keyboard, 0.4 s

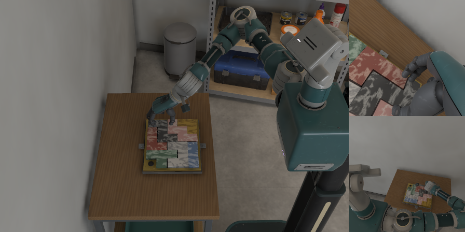R -55 1166 1036, 0 100 0, -100 0 -3, 50, tips 15 14 125, 24 78 125, 7 79 125, -10 40 65, -21 39 59. Base. Camera 1241, -1 74 68, 100 1 0

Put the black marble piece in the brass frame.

> d22 r77 w22 k1 q15 x2 thumb 0 1 -1
